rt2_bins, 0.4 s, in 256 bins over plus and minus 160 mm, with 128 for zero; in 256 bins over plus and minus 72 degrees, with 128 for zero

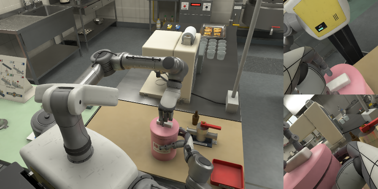R 484 -35 112, 1 97 -26, 100 -1 0, 104, tips 7 -26 126, 25 103 136, 7 102 136, -11 101 132. L 471 -15 214, -1 -1 -100, 97 22 -1, 24, tips 14 -22 134, 16 -79 135, 7 -47 76, -11 -44 68. Base. Camera -130 -356 854, 64 49 -59, 59 -81 -4

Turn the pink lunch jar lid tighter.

0 128 128 128 128 128 128 13 128 128 128 128 128 128 128 128 128 128 128 128 129 128 137 128 127 187 198 128 128 128 128 129 128 128 128 129 128 128 128 128 128 128
